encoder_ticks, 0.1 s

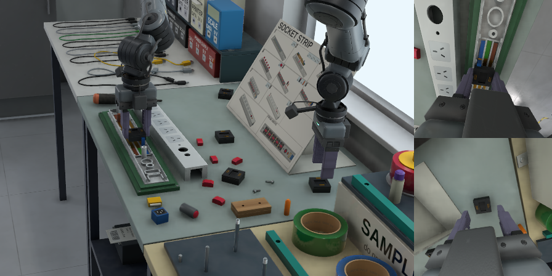R joints 66 22 -111 70 -54 -11 153, 471 -158 62, 0 0 -100, -24 -97 0, 64. L joints 38 37 -116 116 -44 -59 61, 101 144 53, 0 -1 -100, -100 0 0, 43. Torso joints 637. Base. Camera -280 -1317 786, 33 83 -44, 94 -34 5
2796,2293,783,2842,1433,1919,3786,64,2485,2474,734,3368,1546,1373,2748,43,637,0,0,2048

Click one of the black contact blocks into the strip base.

2796,2293,783,2842,1433,1919,3786,64,2485,2471,727,3358,1564,1378,2734,33,637,0,0,2048
